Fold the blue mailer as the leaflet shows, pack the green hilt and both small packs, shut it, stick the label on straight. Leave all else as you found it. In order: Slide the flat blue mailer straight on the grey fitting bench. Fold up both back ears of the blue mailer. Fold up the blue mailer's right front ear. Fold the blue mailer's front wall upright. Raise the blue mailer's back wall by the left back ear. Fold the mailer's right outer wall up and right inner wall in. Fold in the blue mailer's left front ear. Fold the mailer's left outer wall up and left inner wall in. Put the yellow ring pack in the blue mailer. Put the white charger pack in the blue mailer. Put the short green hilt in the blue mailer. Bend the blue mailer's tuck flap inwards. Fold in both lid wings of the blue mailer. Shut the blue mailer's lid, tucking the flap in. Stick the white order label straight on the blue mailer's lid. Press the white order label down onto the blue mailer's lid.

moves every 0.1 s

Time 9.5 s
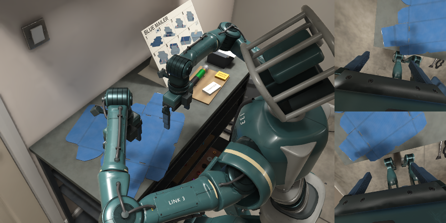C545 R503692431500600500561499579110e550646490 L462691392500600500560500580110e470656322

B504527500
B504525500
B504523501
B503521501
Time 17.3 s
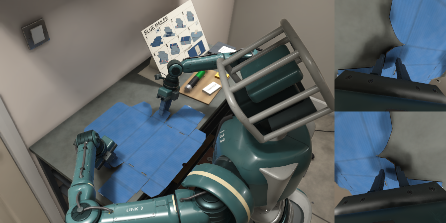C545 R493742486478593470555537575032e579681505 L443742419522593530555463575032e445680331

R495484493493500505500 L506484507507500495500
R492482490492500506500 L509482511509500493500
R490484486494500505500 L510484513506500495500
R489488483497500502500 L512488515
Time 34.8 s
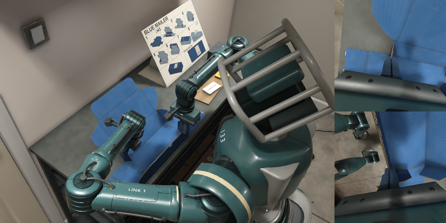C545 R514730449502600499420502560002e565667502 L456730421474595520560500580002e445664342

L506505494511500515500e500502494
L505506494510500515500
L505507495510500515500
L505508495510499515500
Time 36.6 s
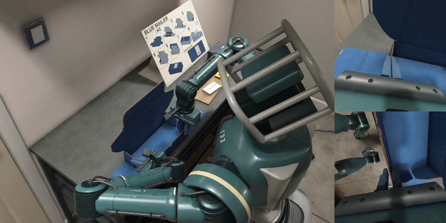C545 R514731449502600498420503560016e566668502 L464735415430548553560500580002e446680347

R502478503496505501500
R506477512494510502500
R510482522491514502493
R512489529490515502500
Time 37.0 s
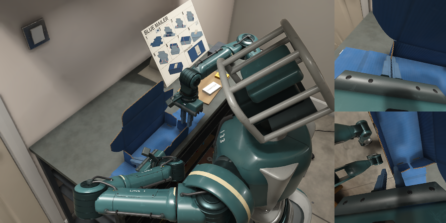C545 R517722454499599489430507571018e577666505 L464735416431549552560500580002e446680346

R513496532491515503491
R514500533491515503500
R514502534491515503500
R513504534491515503500
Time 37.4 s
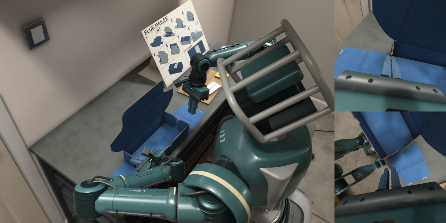C545 R523721469490597476447515584007e599669506 L464735416431549552560500580002e446680346

R512507534490515502493
R511508533490515502500e533502494
R511509533491516503500
R511509533491516503500 L498503499501499498500
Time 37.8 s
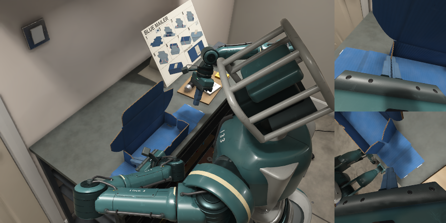C545 R529725483479592466467526591000e615671503 L464735416431549552560500580002e446680346

R511511533491515503500 L498503498502499497500
R510513532491515503500 L497503498502500497500
R509516530491515502500 L497503498502500497500
R505523523491515502500 L498503498503499497500
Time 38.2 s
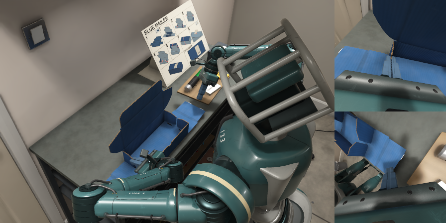C545 R534731498466585460488539591000e623672499 L463735415432549555560495580002e445680343

R501529515491515503500 L497504498503499496500
R499528507493513502500 L497504498503500496500
R498523502495510501500 L497505499503499496500
R498513499497506501500
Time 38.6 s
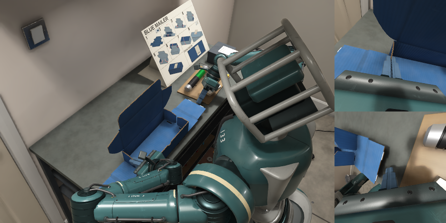C545 R534742501455579458504549587000e624675499 L463734415434549557560490579002e445680340

R499504500 L498506499
hold
hold
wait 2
R498500499
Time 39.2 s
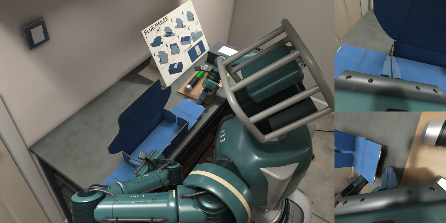C545 R534743501454578458505549587000e624675499 L463734415433549557560489579002e445680340

hold
hold
hold
R497499496
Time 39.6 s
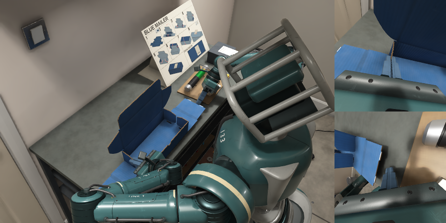C545 R533743501454578458505549587000e624675499 L463734415434549557560489579002e445680340

R494499491
R492499490
R492497490499500500500
R494489492498502499500
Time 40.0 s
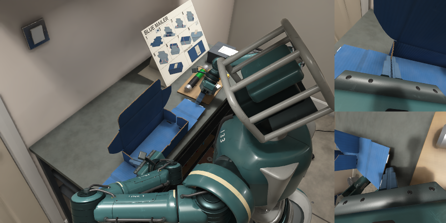C545 R530742497454578458506550586000e623675499 L463734415434549557560489579002e445680340

R496480494498505499510
R494473493499508498509 L499506500499500498500
R490470489499509498519 L499505501498500499500e501498505
R488471487501509497500 L500505501498499500500
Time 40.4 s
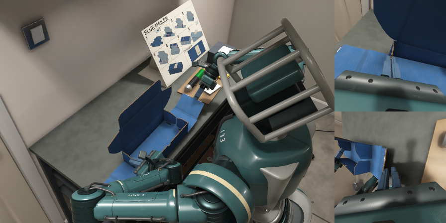C545 R527730493451579463518551584013e625673498 L463735415433550555560491580002e445679341

R487475486503510497525 L500505501497500500500
R485479483504511497500 L500505501497500501500
R483481481505512496520 L500505501497500502500
R483484479506512497500 L500505501497500503500
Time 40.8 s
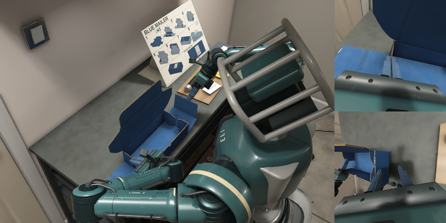C545 R520720486451584478535542584047e622671500 L463735415432550553560496580002e445679343

R483487477506511498517e479494509 L500504501498500502500
R482491476508509498500e472493510 L500503501498500502500
R481496476511507498517e464493510 L500503501498500502500
R482500476512507498500 L499503501498500501500
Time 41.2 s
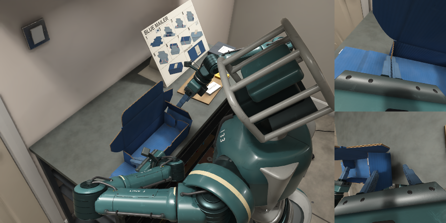C545 R512717475452587497546529584072e610669504 L464735415431550552560500580002e446679346

R482503478513507498508
R482511480514507498500
R484518483515507498500
R487523489513507496500
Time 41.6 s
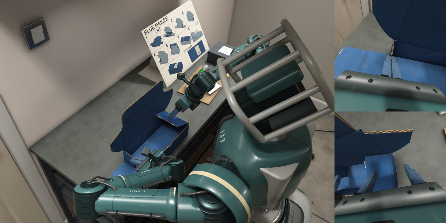C545 R504722467456587521556508583077e586668506 L464735415431550552560500580002e446680346

R490526495511506496491
R493528500507504497500
R496528503503503498479
R498526506503503497500
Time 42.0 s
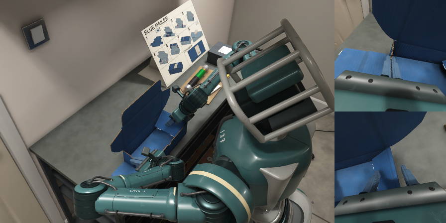C545 R502734467461586532561498579055e573673504 L464735415430550552560500580002e446680346

R500523505504503497488e489507497
R501518504503502497500
R501512504502501498491
R501507504501501499500
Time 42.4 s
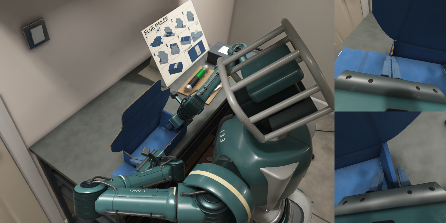C545 R502740469465586537563492577038e569676503 L464735416431550552560500580002e446680346

R501502503500501499485 L499503500
R502501503
R502501503500500499490
R501501503501500498490
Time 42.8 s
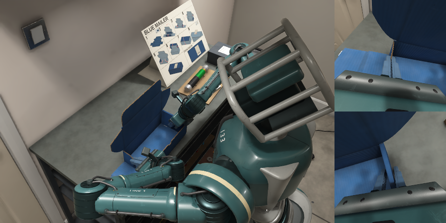C545 R503740470464586536563494577019e572676504 L463735415430550552560500580002e446680346

R501501503501500498490
R501500502501501498493
R501500503501502498493
R500502504502503497494
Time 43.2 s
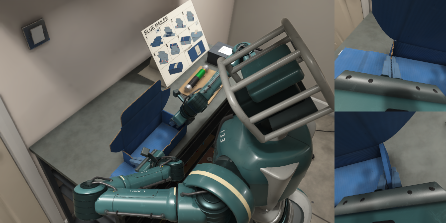C545 R503740469461586533560497580010e574676504 L463735415430550552560499580002e446679346

R500503505503504496495
R501503505503505495495
hold
hold
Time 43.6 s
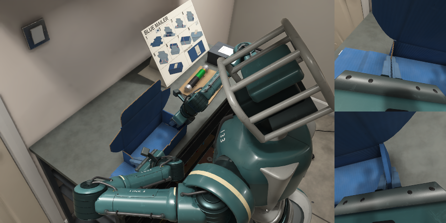C545 R503739469460586532559498580009e575676505 L463735416430550552560499580002e446680346

R500505504502505496509
R500508503500503497500
R499510501499501499509
R500514500498500500500
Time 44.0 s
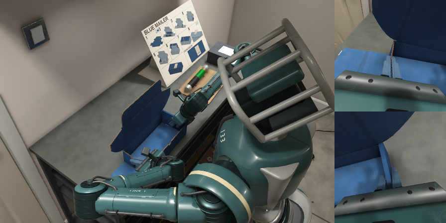C545 R503741470460586531560499580011e576676505 L463735415430549552560500580002e446680346

R500519500
R500523501
R500522501
R500524502
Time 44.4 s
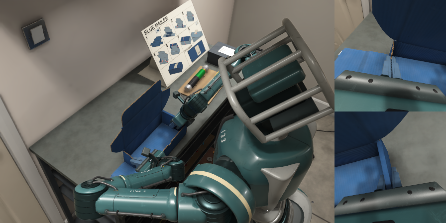C545 R503743469460587529559500581010e577678505 L464735415430549552560500580002e446680346

hold
R499522502
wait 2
R499517501501501501504 L499503502499500499522
R499511501
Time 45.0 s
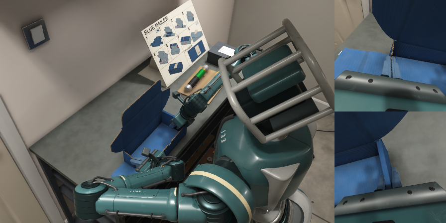C545 R503743469461587529559500581010e577678505 L464735415430550552559500580002e446680346

R499506500501500500500e496501499 L501502504497500496500
R499501499e497498500 L503500505495499493500
R499500499500500500504e498497500 L504499506492499490500
L505500506490499487500
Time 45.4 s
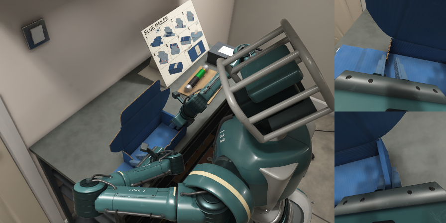C545 R503743469461587529559500581009e576677505 L465735417435560547559500581024e446678347

L505501505489499485500e499485501
L504500505489499485500
L503500506490498485500
L503500508490498486500
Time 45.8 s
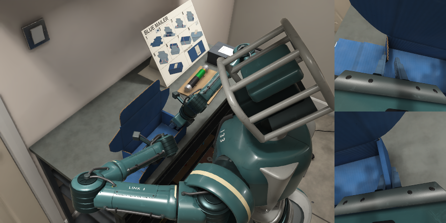C545 R503743469461587529559500580009e576677505 L467735420451580534557500582024e445672348

L501500514493499490500
L499500519496500494500
L496500520
L493500519
